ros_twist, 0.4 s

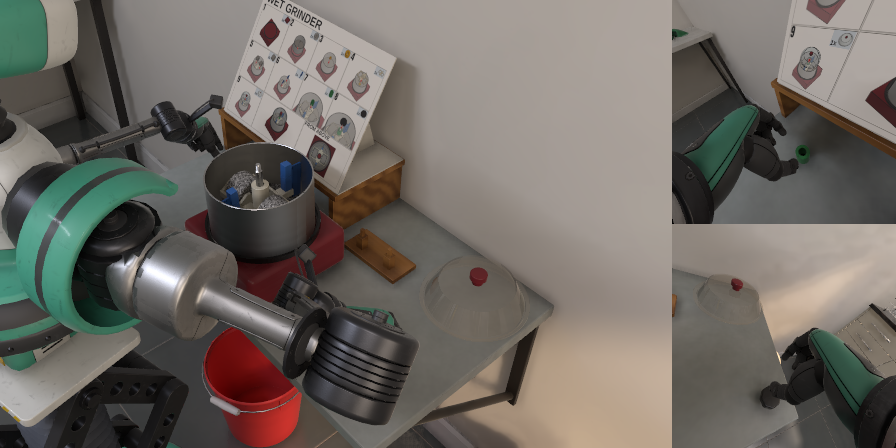R 343 -361 119, 19 -2 -98, 63 -76 14, 24, tips 15 20 124, 15 75 125, 6 43 74, -10 40 66, -22 39 60. L 627 269 78, 33 -28 -90, -64 -77 0, 27, tips 15 -18 125, 15 -76 125, 6 -43 74, -10 -40 66, -21 -39 59. Base. Camera -284 -747 1050, 60 45 -67, 60 -80 0

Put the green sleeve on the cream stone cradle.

right_twist: {linear: {x: 0.000, y: 0.000, z: 0.000}, angular: {x: 0.00, y: 0.00, z: 0.00}}
right_gripper: {position: 0.024}
right_thumb: {thumb_x: 0.000, thumb_y: 0.000, thumb_z: 0.000}
right_index: {index_x: 0.000, index_y: 0.000, index_z: 0.000}
right_middle: {middle_x: 0.000, middle_y: 0.000, middle_z: 0.000}
right_ring: {ring_x: 0.000, ring_y: 0.000, ring_z: 0.000}
right_little: {little_x: 0.000, little_y: 0.000, little_z: 0.000}
left_twist: {linear: {x: 0.012, y: -0.022, z: -0.038}, angular: {x: 0.00, y: 0.00, z: 0.00}}
left_gripper: {position: 0.027}
left_thumb: {thumb_x: 0.000, thumb_y: 0.000, thumb_z: 0.000}
left_index: {index_x: 0.000, index_y: 0.000, index_z: 0.000}
left_middle: {middle_x: 0.000, middle_y: 0.000, middle_z: 0.000}
left_ring: {ring_x: 0.000, ring_y: 0.000, ring_z: 0.000}
left_little: {little_x: 0.000, little_y: 0.000, little_z: 0.000}
cmd_vel: {linear: {x: 0.000, y: 0.000}, angular: {z: 0.000}}
